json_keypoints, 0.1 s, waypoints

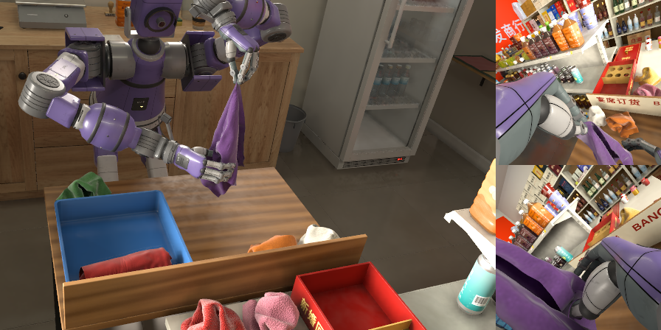R 558 114 203, 1 99 -14, 100 -1 1, 44, tips 15 18 124, 21 77 125, 4 76 125, -12 77 122. L 516 134 428, 24 -2 -97, -74 -65 -17, 0, tips 15 -38 125, 20 -51 126, 4 -48 126, -13 -47 121. Base. Camera 1634 -404 927, -75 41 -52, 39 91 16
{"right": {"points": [557.3, -5.1, 219.9, 526.4, 114.0, 203.2, 590.1, 113.5, 203.6], "thumb": [15.0, 17.7, 124.1], "index": [21.1, 76.7, 125.3], "middle": [3.8, 76.1, 125.0], "ring": [-12.2, 77.1, 121.5]}, "left": {"points": [487.0, 135.6, 544.3, 508.5, 127.2, 426.1, 523.2, 140.3, 429.5], "thumb": [14.5, -38.5, 125.2], "index": [19.9, -50.5, 125.6], "middle": [3.9, -48.3, 126.0], "ring": [-12.8, -47.4, 121.2]}, "base": [0.0, 0.0, 0.000]}

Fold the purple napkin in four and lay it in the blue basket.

{"right": {"points": [557.8, -4.6, 219.0, 526.8, 114.5, 202.3, 590.6, 114.0, 202.7], "thumb": [15.2, 17.7, 124.1], "index": [21.1, 76.7, 125.2], "ring": [-12.2, 77.2, 121.5]}, "left": {"points": [487.0, 135.1, 543.9, 508.2, 126.9, 425.7, 523.0, 139.9, 429.1], "thumb": [16.9, -60.2, 116.7], "index": [19.5, -38.4, 121.0], "middle": [4.6, -41.9, 122.8], "ring": [-12.8, -47.6, 121.6]}, "base": [0.2, -0.6, 0.000]}
